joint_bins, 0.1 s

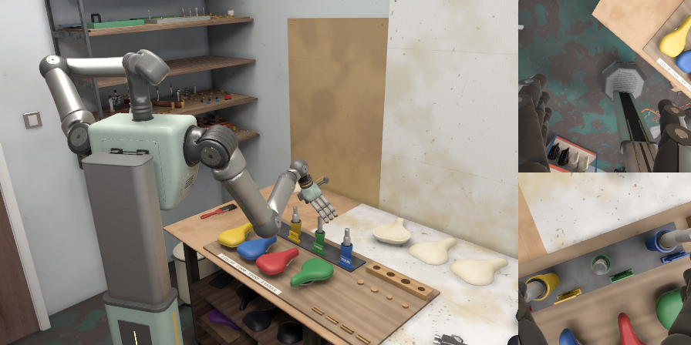R joints 13 19 1 94 29 -93 106, 573 -466 193, 24 -31 -92, -75 -66 3, 126, tips 0 -98 130, 23 96 133, 0 95 134, -23 96 133. L joints 149 44 -128 116 -79 38 -118, 451 263 537, 0 0 -100, 0 -100 0, 126, tips 0 76 145, 23 -74 147, 0 -74 147, -23 -74 147. Torso joints 871. Base. Camera -1139 -769 1059, 88 29 -36, 29 -95 -5

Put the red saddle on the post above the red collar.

120 129 136 137 130 121 125 255 128 131 130 128 125 130 128 126 130 128 125 130 128 128 128 128 128 128 128 255 128 128 128 128 128 128 128 128 128 128 128 128 128 128 128 128
